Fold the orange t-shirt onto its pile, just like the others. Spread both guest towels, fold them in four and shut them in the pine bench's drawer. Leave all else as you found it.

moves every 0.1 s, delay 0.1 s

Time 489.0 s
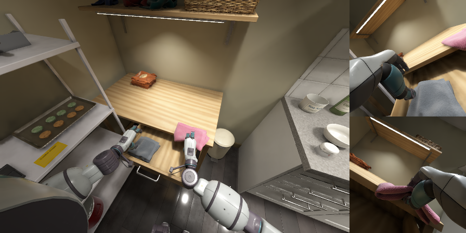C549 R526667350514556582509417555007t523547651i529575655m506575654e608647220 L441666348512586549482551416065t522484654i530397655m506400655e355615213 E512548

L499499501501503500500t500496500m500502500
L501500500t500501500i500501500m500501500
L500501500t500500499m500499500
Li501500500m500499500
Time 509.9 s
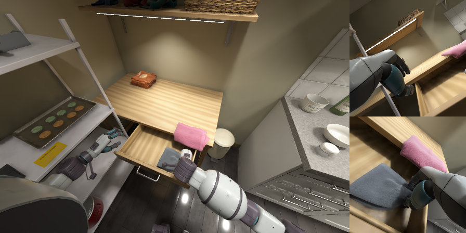C549 R517691318499600497532503595015t522541652i530576654m506577654e607646231 L416659343536567565467574442040t521472653i530412654m506412654e363615187 E512548

R503501499
hold
hold
hold
R500498500
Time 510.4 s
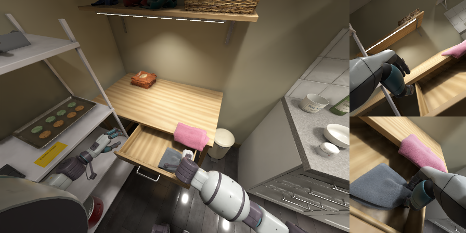C549 R519691318499600497532503595015t522541652i530576654m506577654e608646230 L416659343536567565467574442040t521472653i530412654m506412654e363615187 E512548

R500495500
R499490500
R499486500e501498507
R499483501
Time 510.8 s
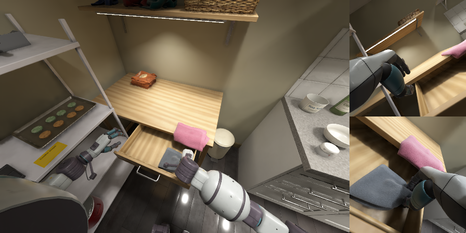C549 R519689317499600497532503595015t522541652i530576654m506577654e608646230 L416659343536567565467574442040t521472653i530412654m506412654e363615187 E512548

R500484501
R499487501
R499492500
R500496500
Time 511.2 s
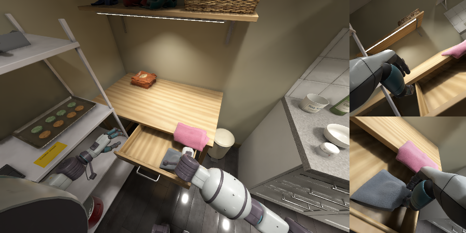C549 R519683318499600497532503595015t522541652i530576654m506577654e608645233 L416659343536567565467574442040t521472653i530412654m506412654e363615187 E512548

hold
hold
hold
R498503500
R496506501
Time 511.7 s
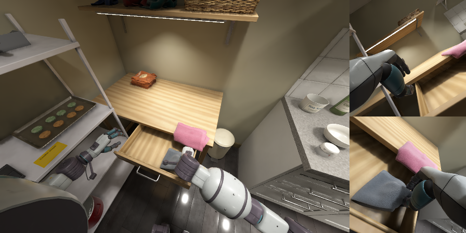C549 R519682318499600497532503595015t522541652i530576654m506577654e608645233 L416659343536567565467574442040t521472653i530412654m506412654e363615187 E512548

R495509501
R496508502
R496508502
R495507502
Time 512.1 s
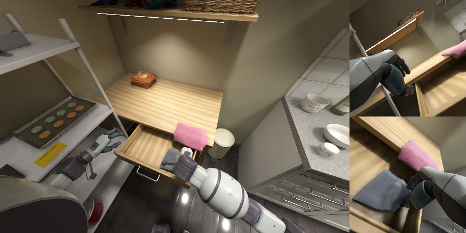C549 R517686318499600497532503595015t522541652i530576654m506577654e606646233 L416659342536567565467574442040t521472653i530412654m506412654e363615187 E512548

R494507502
R493506503
R492506504e494501505
R491506504e494501506
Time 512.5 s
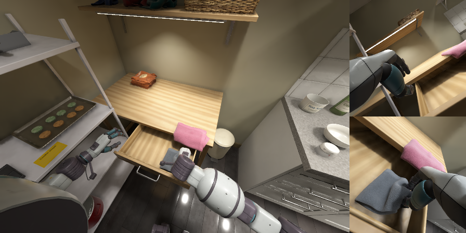C549 R515688319499600497532503595015t522541652i530576654m506577654e604647233 L416659343536567565467574442040t521472653i530412654m506412654e362615187 E512548

R492506504
R492506502
R492505502
R493505502
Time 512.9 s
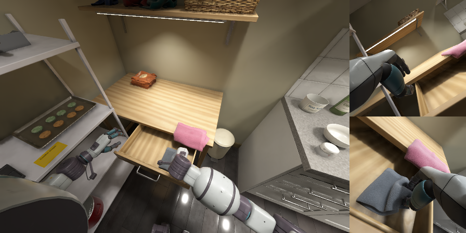C549 R511690321499600497532503595015t522541652i530576654m506577654e601648235 L416659343536567565467574442040t521472653i530412654m506412654e363615187 E512548

R495505502
R496505502
R497505501
R497505501
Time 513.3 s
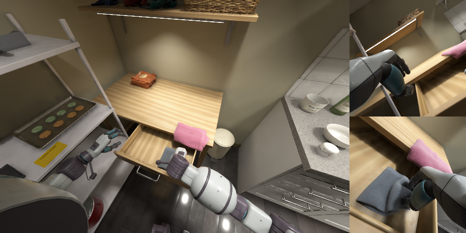C549 R509692322499600497532503595014t522541652i530576654m506577654e599649236 L416659343536567565467574442040t521472653i530412654m506412654e363615187 E512548

Rt502518494i500488496m500494498
Rt500505499i500497499m500500499
Rt500496501i500503500m500503500
Rt500495501i500503500m500503500
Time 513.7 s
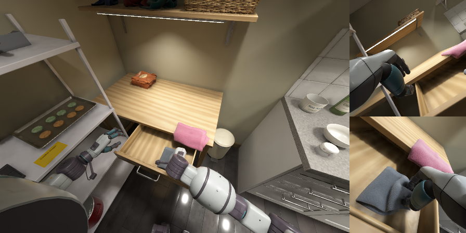C549 R509692322499600497532503595017t522540653i530578654m506578654e598649236 L416659343536567565467574442040t521472653i530412654m506412654e363615187 E512548

Rt500496500i500502500m500502500
Rt500498500i500502500m500502500
Rt500497500i500505501m500504501
Rm500504501
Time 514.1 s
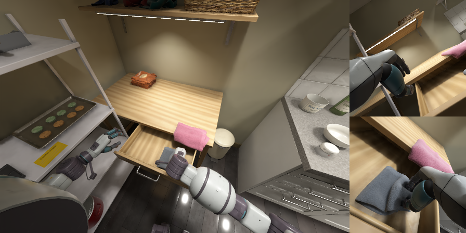C549 R508693322499600497532503595025t521534653i530580654m506580654e598649236 L416659343536567565467574442040t521472653i530412654m506412654e363615187 E512548

Rt500495500i500507501m500507501
Rt500495500i500507500
Rm501505500
Rt501497500i500505500
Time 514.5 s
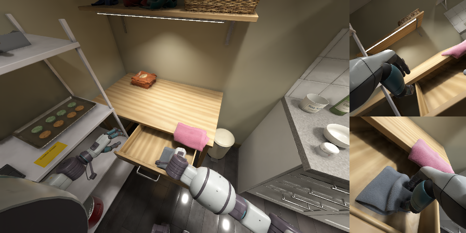C549 R508693322499600497532503595037t521529653i530586655m506587655e598649236 L416659343536567565467574442040t521472653i530412654m506412654e363615187 E512548

Rt501495500i500506500m501505500
Rt501495500m500504500
Rt501493500i500507500m500506500
R501502500i500506500m499505500
